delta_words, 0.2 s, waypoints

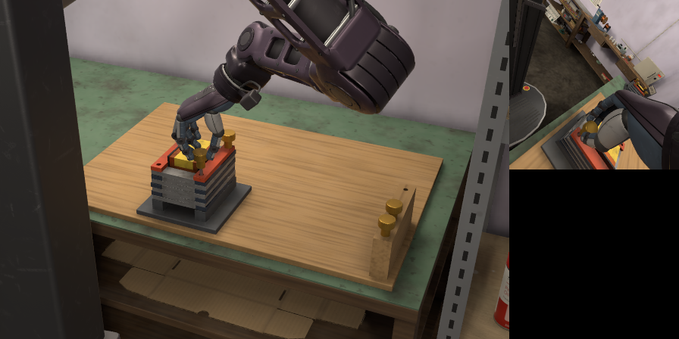R -81 552 981, 0 100 2, -99 -1 13, 18, tips 14 22 104, 19 51 106, 4 54 105, -11 47 102, -23 48 92. Base. Camera 700, 1 51 86, 100 -1 0

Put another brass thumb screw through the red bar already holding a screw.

R down 5 tipaway 0 close 14t501512497i498493498m500496499r500501500l500500500 B500500500
